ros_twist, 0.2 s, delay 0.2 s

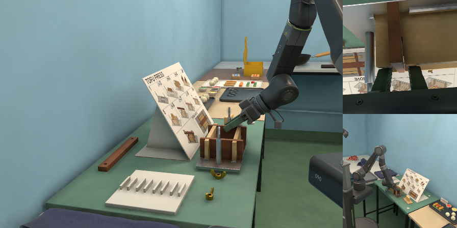R 298 -414 75, 71 -36 -60, 45 89 0, 24. Base. Camera 698 679 438, -17 -95 -26, -98 19 -3

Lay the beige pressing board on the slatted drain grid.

twist: {linear: {x: -0.147, y: -0.151, z: 0.055}, angular: {x: -0.01, y: -0.03, z: -0.14}}
gripper: {position: 0.064}
cmd_vel: {linear: {x: 0.000, y: 0.000}, angular: {z: 0.00}}
